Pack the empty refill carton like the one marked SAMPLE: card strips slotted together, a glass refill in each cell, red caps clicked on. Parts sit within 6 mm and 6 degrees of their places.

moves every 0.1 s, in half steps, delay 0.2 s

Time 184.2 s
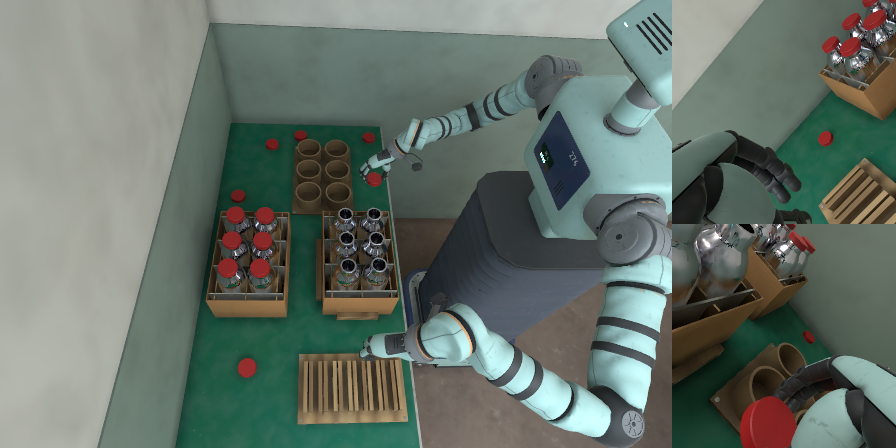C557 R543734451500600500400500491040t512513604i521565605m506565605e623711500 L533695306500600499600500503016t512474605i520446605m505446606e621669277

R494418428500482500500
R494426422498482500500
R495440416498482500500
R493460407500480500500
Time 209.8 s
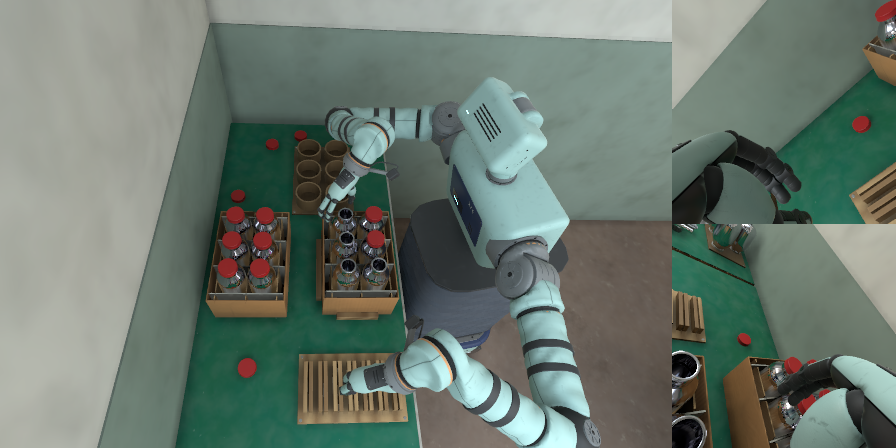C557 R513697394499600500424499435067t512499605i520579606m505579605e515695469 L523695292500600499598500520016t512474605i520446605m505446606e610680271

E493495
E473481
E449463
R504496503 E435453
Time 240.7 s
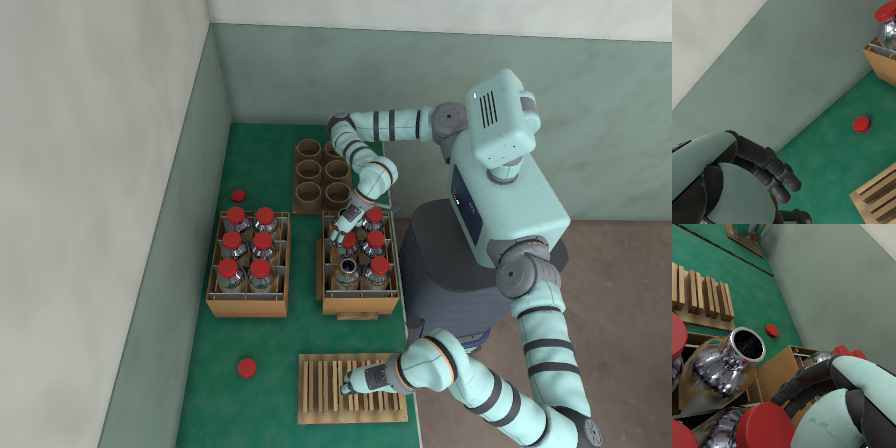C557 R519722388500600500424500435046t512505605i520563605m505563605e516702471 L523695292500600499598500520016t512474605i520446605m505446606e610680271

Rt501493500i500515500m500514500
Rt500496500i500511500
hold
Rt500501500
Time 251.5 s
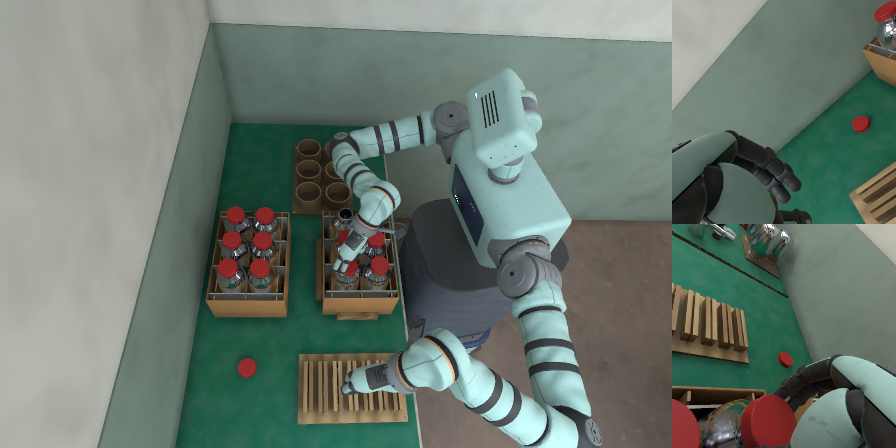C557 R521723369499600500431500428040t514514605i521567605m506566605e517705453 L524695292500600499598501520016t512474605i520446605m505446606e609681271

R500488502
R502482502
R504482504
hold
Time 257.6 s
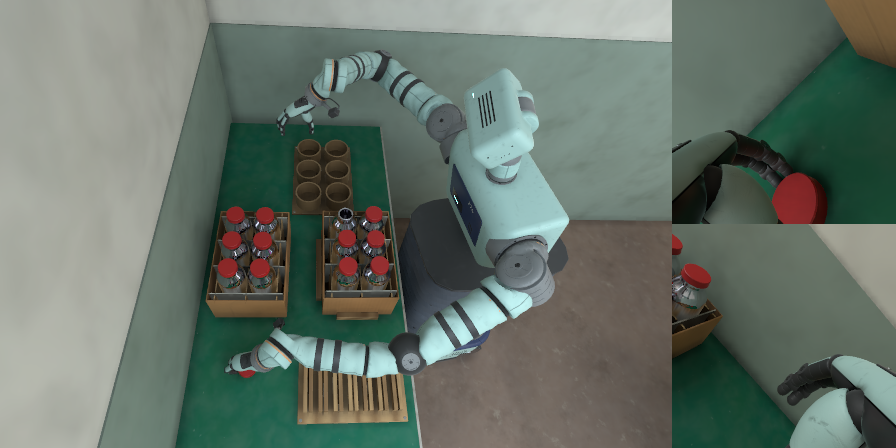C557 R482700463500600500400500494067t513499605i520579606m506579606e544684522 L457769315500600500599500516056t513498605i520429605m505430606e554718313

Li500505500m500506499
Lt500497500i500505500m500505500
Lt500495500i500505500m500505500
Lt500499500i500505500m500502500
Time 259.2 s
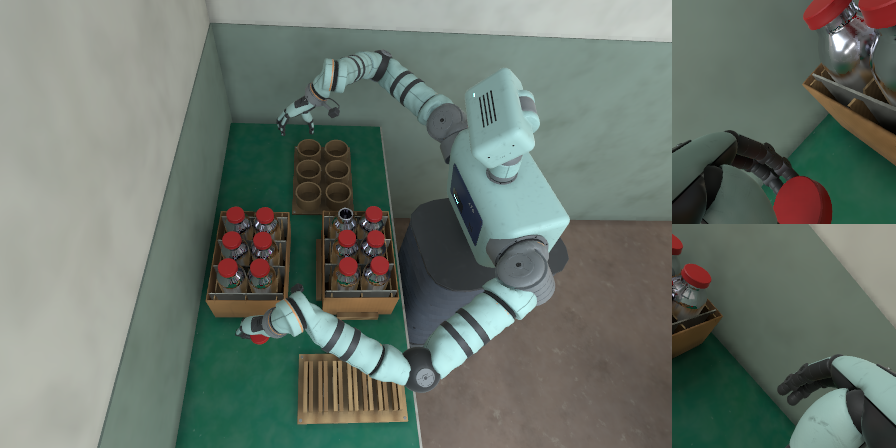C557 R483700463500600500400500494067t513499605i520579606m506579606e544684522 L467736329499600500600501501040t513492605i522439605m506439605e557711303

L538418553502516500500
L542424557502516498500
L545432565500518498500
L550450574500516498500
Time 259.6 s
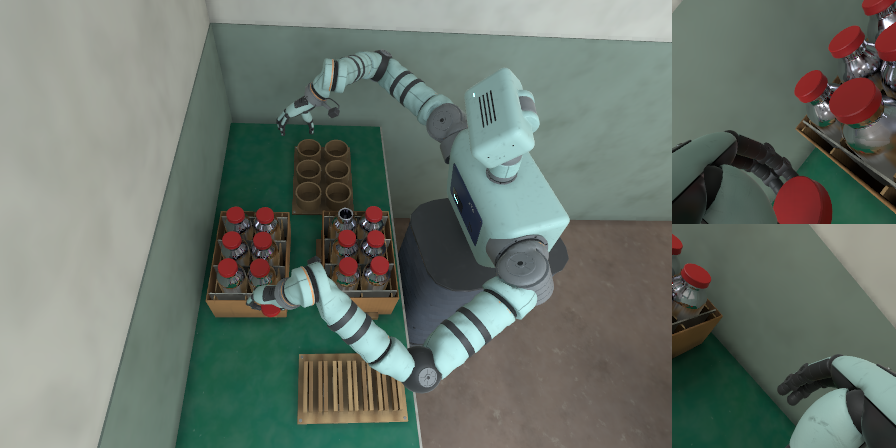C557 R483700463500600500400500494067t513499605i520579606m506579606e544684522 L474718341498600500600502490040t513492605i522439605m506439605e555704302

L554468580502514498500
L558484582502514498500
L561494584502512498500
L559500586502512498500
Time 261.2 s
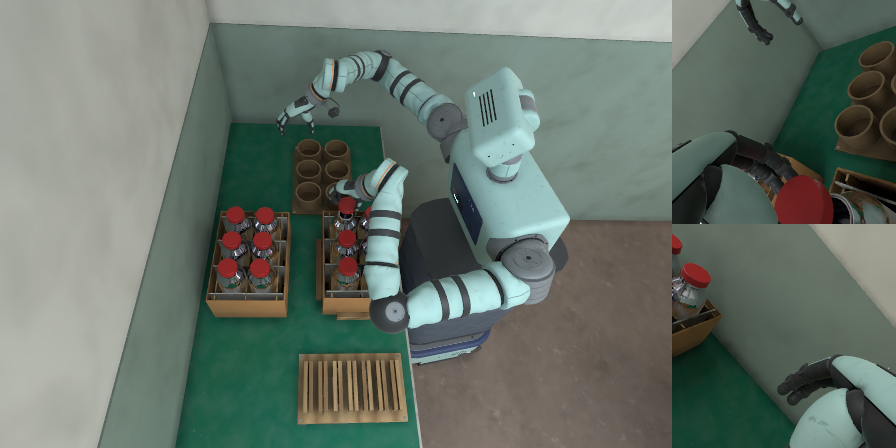C557 R483700463500600500400500494067t513499605i520579606m506579606e544684522 L518710409500600500590500455040t514492605i522439605m506440605e540692328

hold
L502496500
hold
L502506498
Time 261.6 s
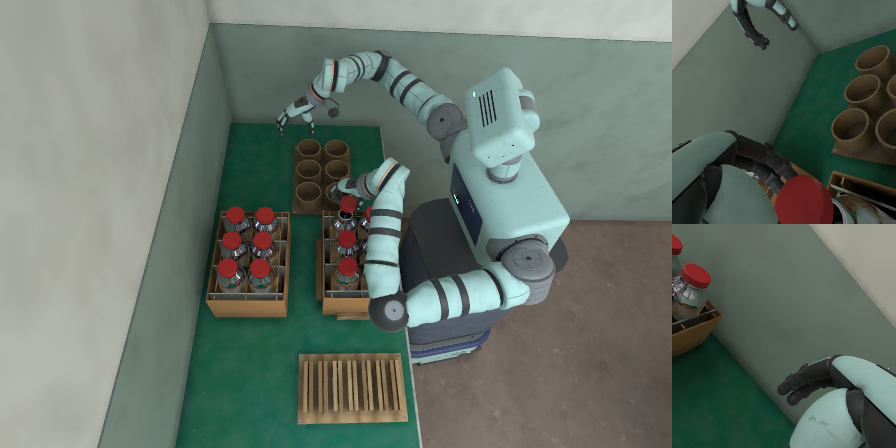C557 R482700463500600500400500494067t513499605i520579606m506579606e544684522 L519710409500600500589501455040t514492605i522439605m506440605e540692328

L500524496
L500534496498500500500
L500534496
L500526498
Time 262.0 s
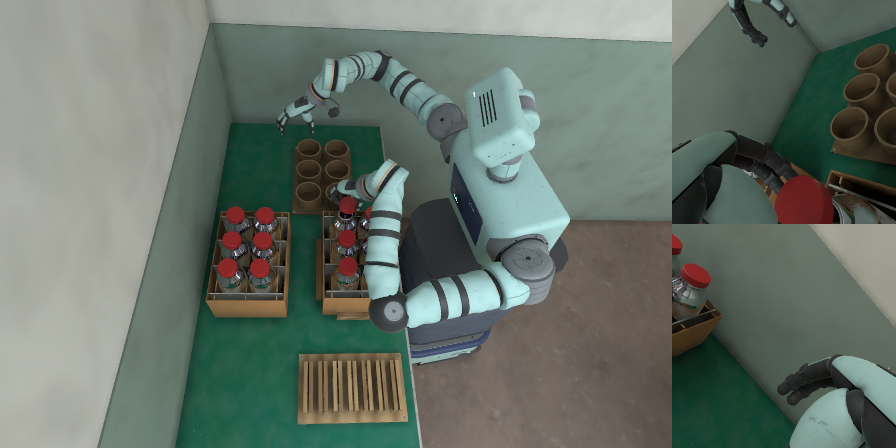C557 R483700463500600500400500494067t513499605i520579606m506579606e544684522 L519713409500600501589501455040t514492605i522439605m506440605e541694328

L502522498
L504518498
L504516500e504524502
L504516500e504524504
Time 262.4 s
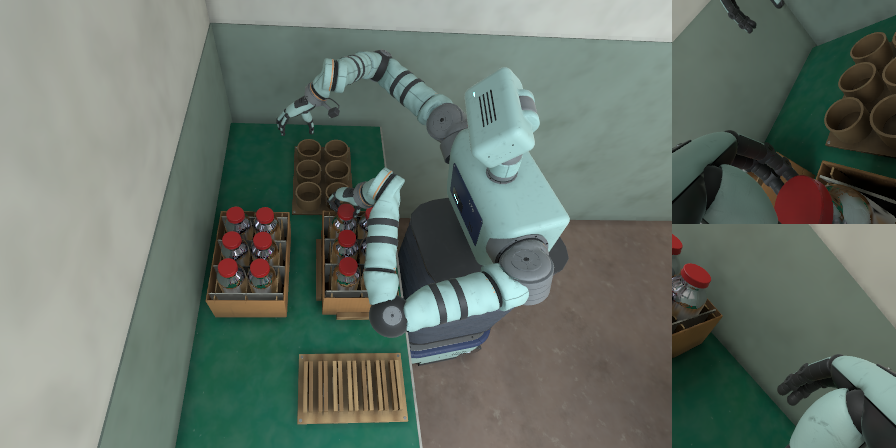C557 R482700463500600500400500494067t513499605i520579606m506579606e544684522 L518720409500600500589500455040t514492605i522439605m506440605e542700327

L502514498e504520502
L502518498
Lt503454484i496523493
hold
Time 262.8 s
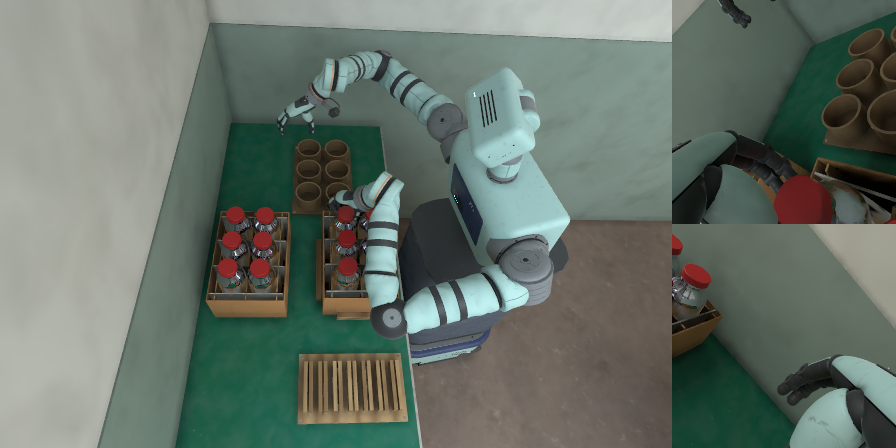C557 R483700463500600500400500494067t513499605i520579606m506579606e544684522 L518723409499600500589501455040t514492605i522439605m506439605e542703328

hold
hold
L504504498
L504492498
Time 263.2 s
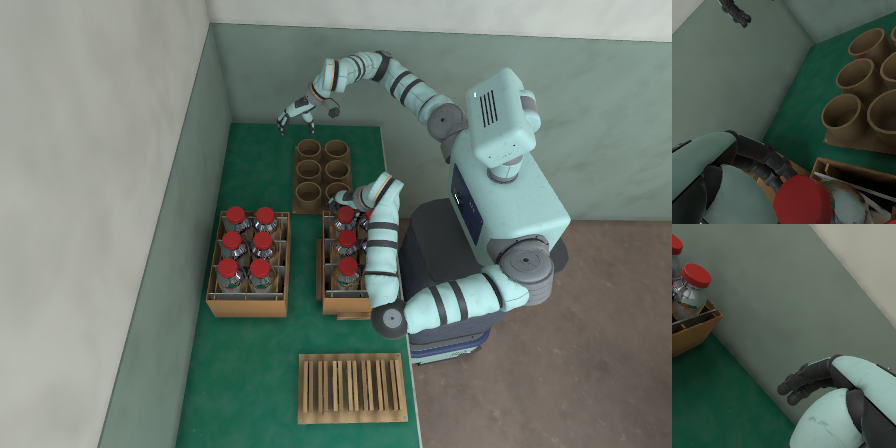C557 R483700463500600500400500494067t513499605i520579606m506579606e544685522 L518723409499600500589501455040t513492605i522439605m506439605e542703328

L502484498
L502478498
L506482500
L506490500
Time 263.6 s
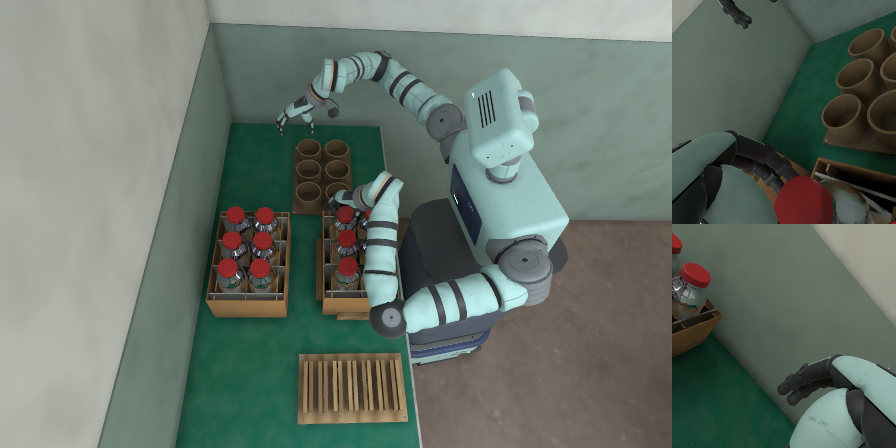C557 R482700463500600500400500494067t513499605i520579606m506579606e544685522 L518722409500600499589500455040t513492605i522439606m506439605e542702328

hold
hold
L502496498
hold
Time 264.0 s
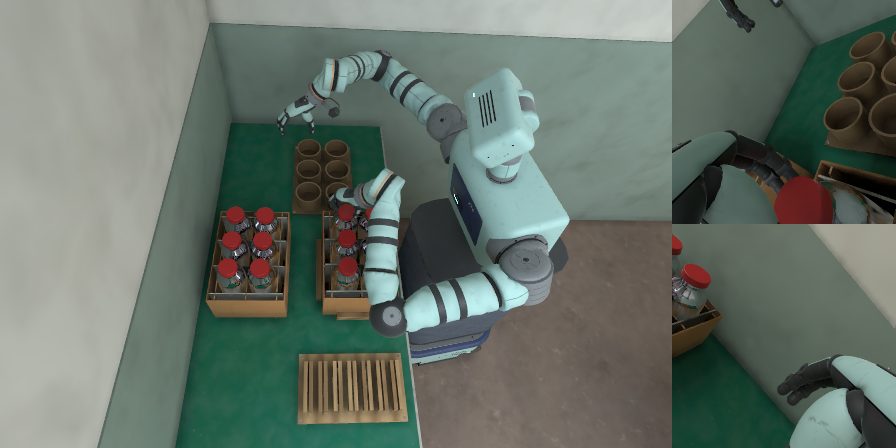C557 R483700463500600500400500494067t513499605i520579606m506579606e544684522 L518720409500600499589500455040t513492605i522439606m506439605e541700328

L502494498
hold
L502496498
hold
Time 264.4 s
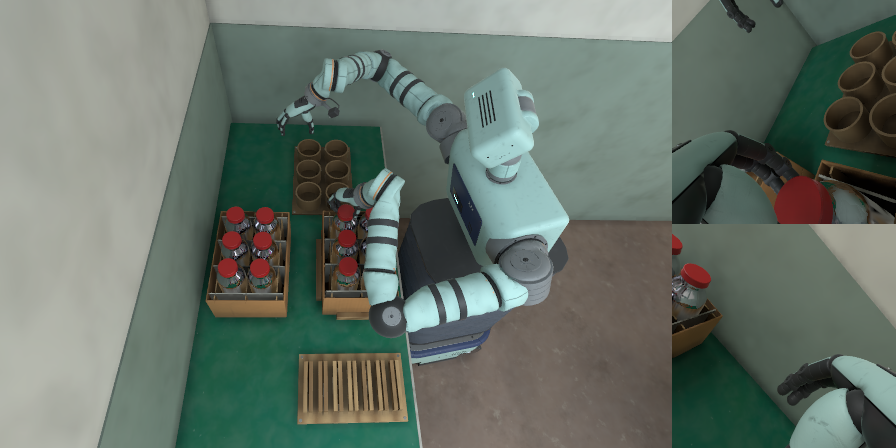C557 R483700463500600500400500494067t513499605i520579606m506579606e544684522 L518720409500600500589500455040t513492605i522439606m506439605e541700328

hold
L504502498
L504508498
L502510498
L502508498
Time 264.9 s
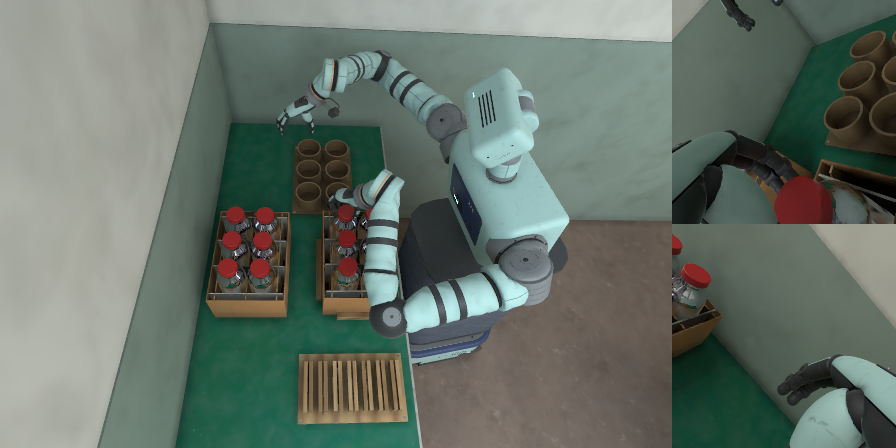C557 R482700463500600500400500494067t513499605i520579606m506579606e544684522 L518721409500600500589500455040t513492605i522439606m506439605e542700327

hold
L504498500
hold
L502498498
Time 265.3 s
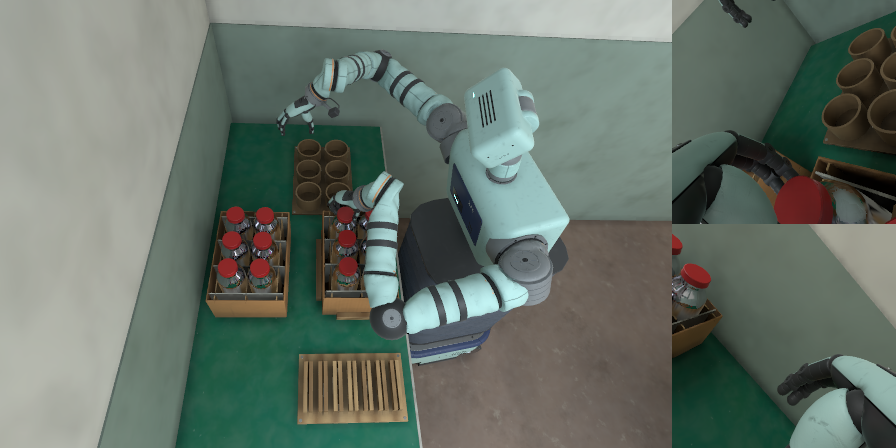C557 R483700463500600500400500494067t513499605i520579606m506579606e544684522 L518722409500600500589500455040t513492605i522439606m506439605e542702327

Lt503465491i496518494m499517493
Lt501487499i499506499m499506498
Lt500501500i500499500m500499500
Lt500501500i501499500
Lt500501500i500498500m500498500
Lt500501500i500498500m500498500
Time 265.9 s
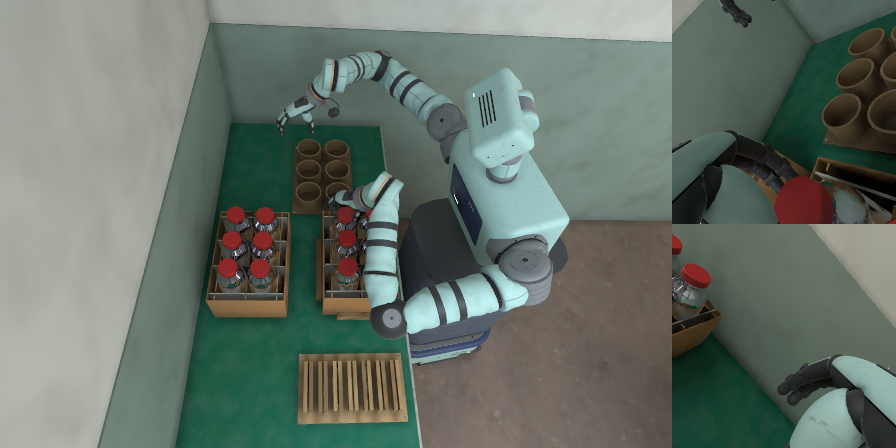C557 R483700463500600500400500494067t513499605i520579606m506579606e544685522 L518722409500600500589500455042t513493605i522438606m506438605e542702327

Lt500503500i500494500m500495500
Lt500504500i499490500m500490500
Lt500507500i499486500m500486500
Lt500505500i498489500
Lt500502500m499493500
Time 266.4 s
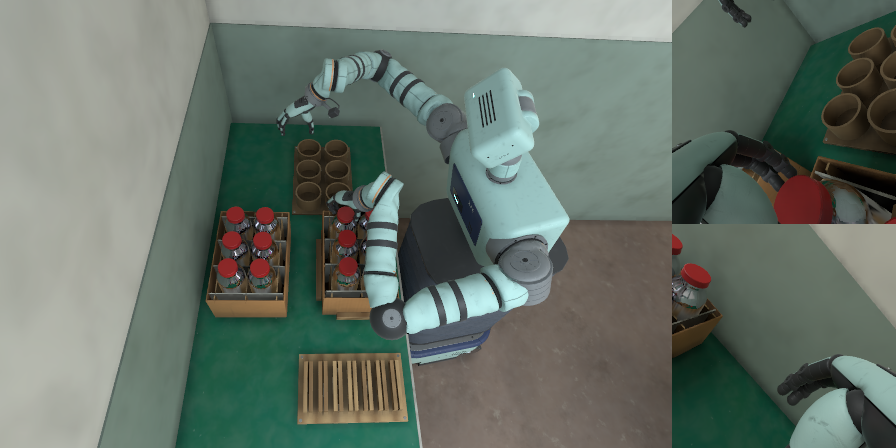C557 R482700463500600500400500494067t513499605i520579606m506579606e544685522 L518723409500600500589500455052t513497605i522432606m506432605e542702327

hold
L504494498
L502470498t500499500
L502446494500498500500
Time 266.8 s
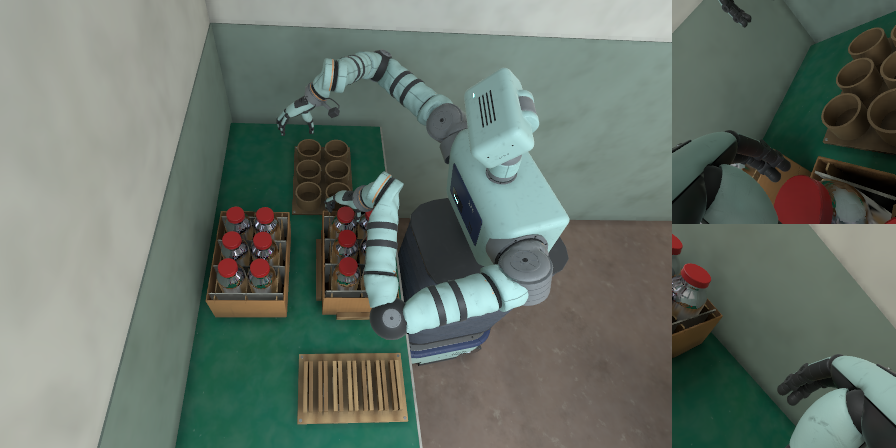C557 R483700463500600500400500494067t513499605i520579606m506579606e544685522 L518723409500600500589500455068t513501605i520421606m505421606e542702327

L499438466500492500500e498456478
L495442434500486500500e510460451
L491460410500480500500e521470432
L490476398500478500500e532484423
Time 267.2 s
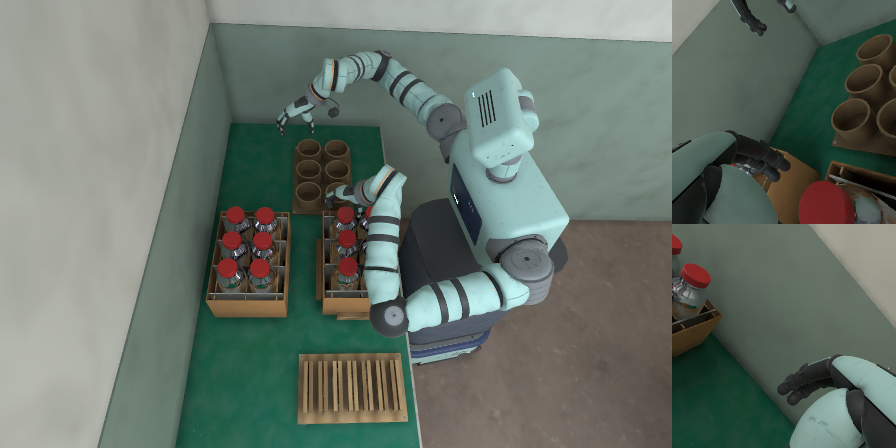C557 R482700463500600500400500494067t513499605i520579606m506579606e544685522 L518713405500600499591500458067t513501605i520421606m505421606e541695325

L490484394500476500500e538492421
L490486392498476500500e544494424
L490488392498476500500
L490486394500476500500
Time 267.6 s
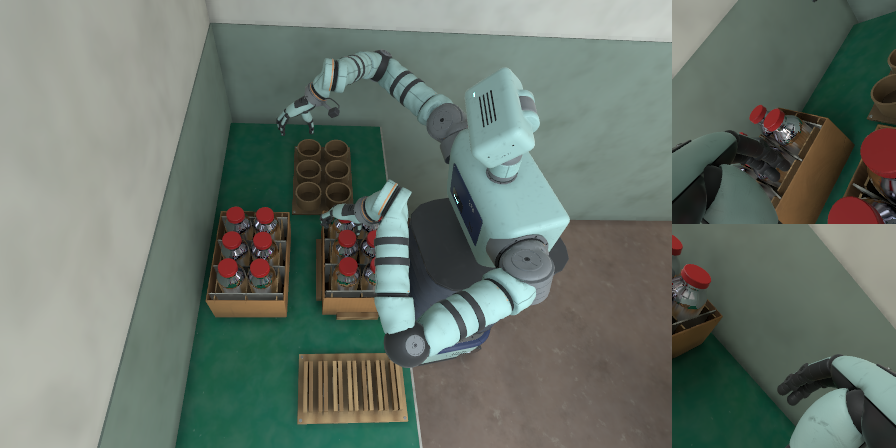C557 R483700463500600500400500494067t513499605i520579606m506579606e544684522 L515707384499600500596501473067t513501605i520421606m505421606e548689308

L490486394500476498500
L488486393498476498500e554500444
L488488393498476500500e554504452
L488488395498478500500e555500456
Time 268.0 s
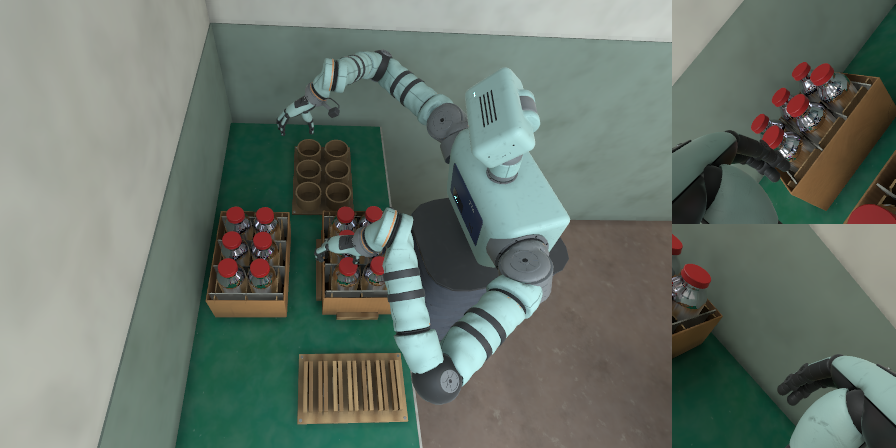C557 R483700463500600500400500494067t513499605i520579606m506579606e544684522 L513705361499600500600501490067t513500605i520421606m505421606e560687293

L490486396500478500500e553498462
L490486396500476500500e550498468
L490486396498476500500e544498475
L490488400498478500500
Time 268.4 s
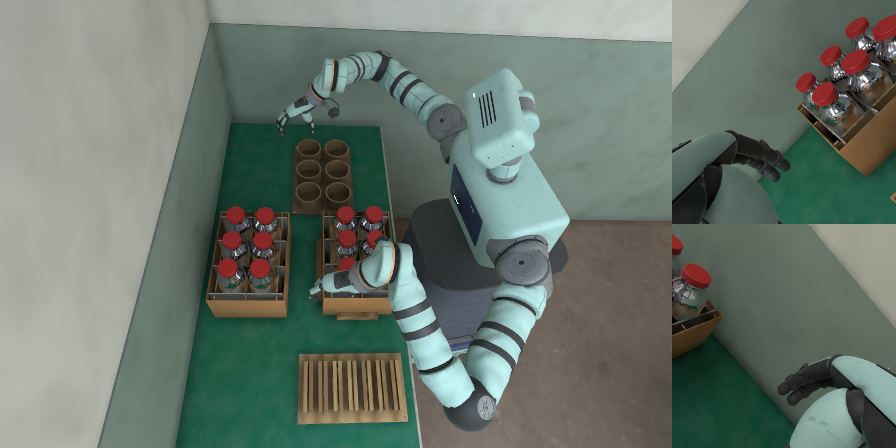C557 R483700463500600500400500494067t513499605i520579606m506579606e544685522 L510702337500600500600500508067t513500605i520421606m505421606e573687282

L494490422498482500500
L496492448498488500500
L498494476
hold
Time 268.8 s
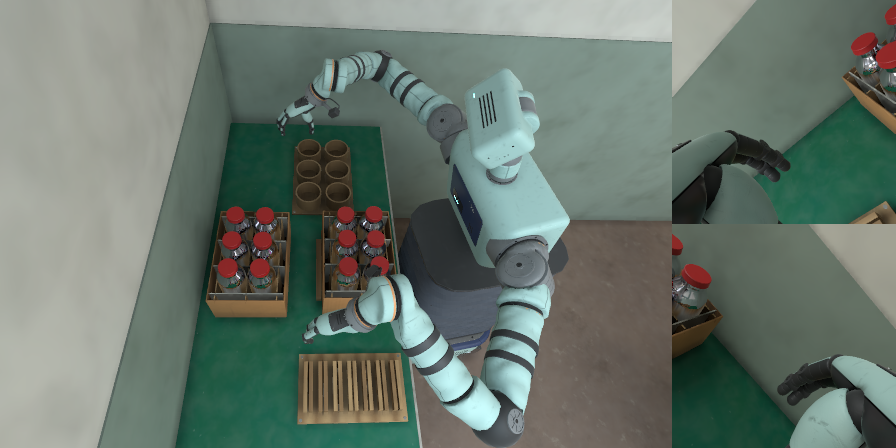C557 R483700463500600500400500494067t513499605i520579606m506579606e544685522 L508700316500600500597500524067t513500605i520421606m505421606e583686277

hold
hold
hold
hold
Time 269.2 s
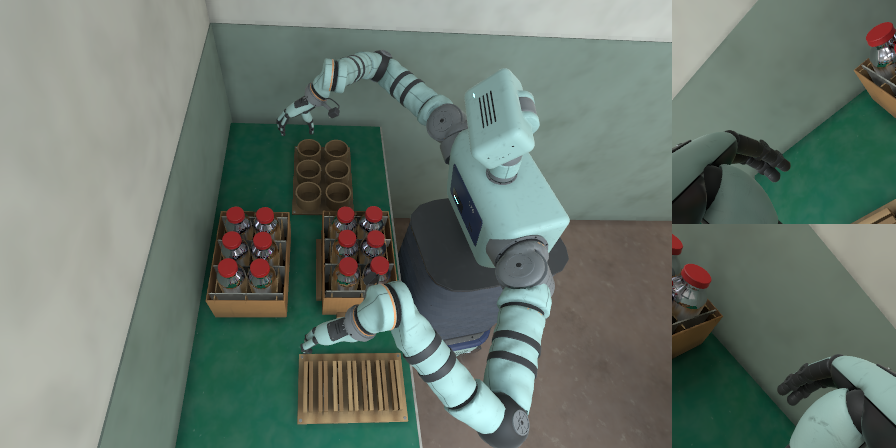C557 R483700463500600500400500494067t513499605i520579606m506579606e544685522 L507700313500600500597500526067t513501605i520421606m505421606e584686277

L502498504
hold
hold
hold
hold
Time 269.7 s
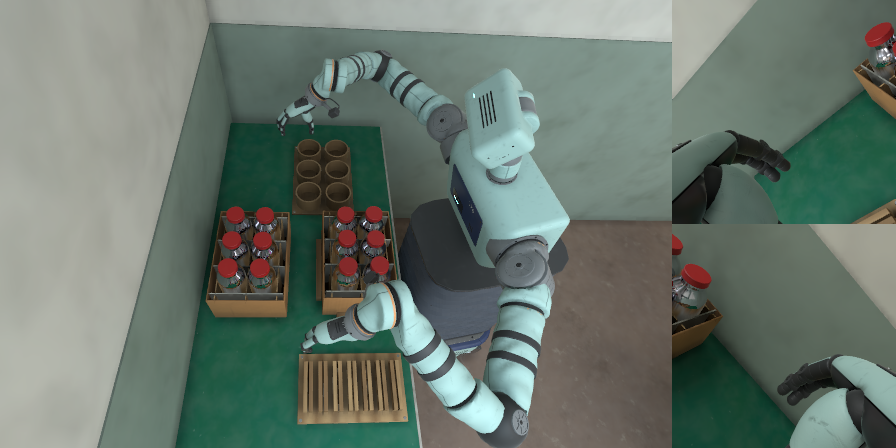C557 R483700463500600500400500494067t513499605i520579606m506579606e544685522 L507700314500600499597500526067t513500605i520421606m505421606e584686277

hold
hold
hold
hold
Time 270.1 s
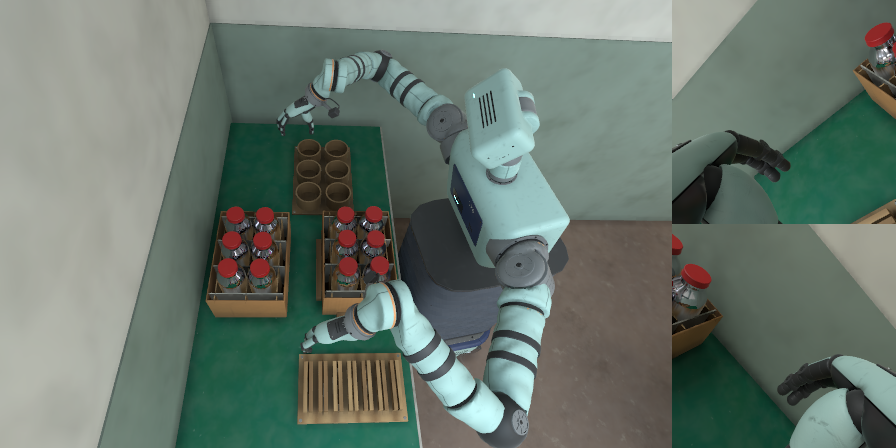C557 R483700463500600500400500494067t513499605i520579606m506579606e544685522 L507700314500600499597500526067t513501605i520421606m505421606e584686277

hold
hold
hold
